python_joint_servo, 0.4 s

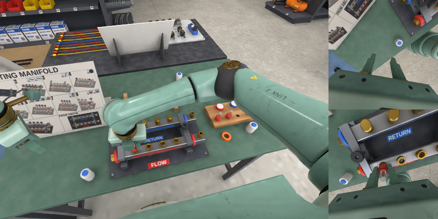R joints 76 4 -102 94 100 -94 -53, 351 43 109, 1 -1 -100, -10 -100 0, 26. L joints 88 68 -94 122 115 -100 -149, 372 305 221, 0 0 -100, -82 -58 0, 41. Torso joints 450. Base. Camera 106 -17 630, 59 -14 -79, -23 -97 0
right.servo_j([1.330, 0.077, -1.783, 1.638, 1.744, -1.640, -0.924])
right.gripper.move(0.026)
left.servo_j([1.534, 1.183, -1.649, 2.124, 2.001, -1.753, -2.605])
left.gripper.move(0.041)
torso.move(0.450)
base.move(0.000, 0.000, 0.000)

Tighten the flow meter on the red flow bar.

right.servo_j([1.373, 0.068, -1.833, 1.638, 1.757, -1.571, -0.069])
right.gripper.move(0.000)
